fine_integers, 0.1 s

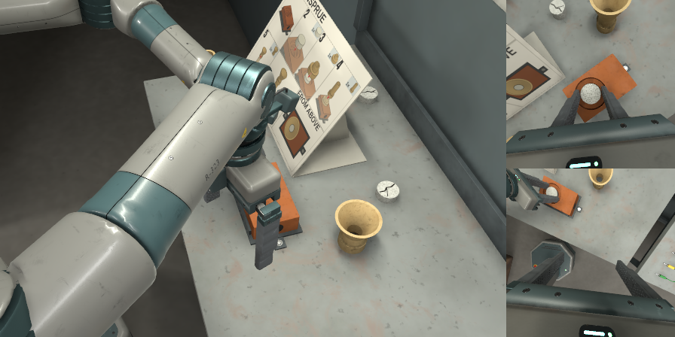R 427 -465 306, 0 0 -100, 0 -100 0, 128. L 624 -260 65, 24 -24 -94, -71 -70 0, 53. Camera 194 -828 942, 38 53 -76, 83 -56 2
42748,-46486,30620,-31394,-20,13,12800,62447,-26023,6452,27434,-11425,4832,5313

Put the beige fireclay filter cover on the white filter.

42753,-46490,30618,-31405,-21,-4,12800,62756,-24808,8903,27431,-11204,5009,5313
